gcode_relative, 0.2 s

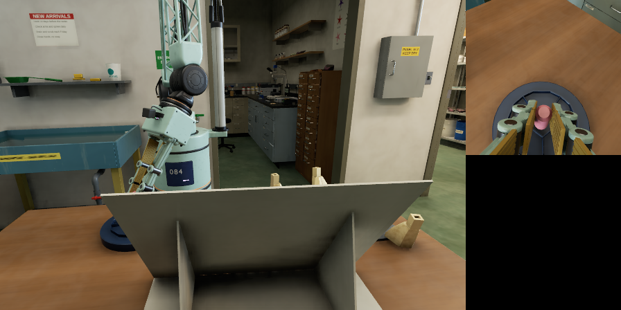R 617 -70 109, 34 -44 -83, -79 -61 0, 22. Camera 1265 103 399, -95 12 -29, 13 99 -2

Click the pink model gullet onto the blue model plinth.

G91 G1 X-0.9 Y-2.6 Z-6.6 A0.0 B0.0 C0.0 S10.9
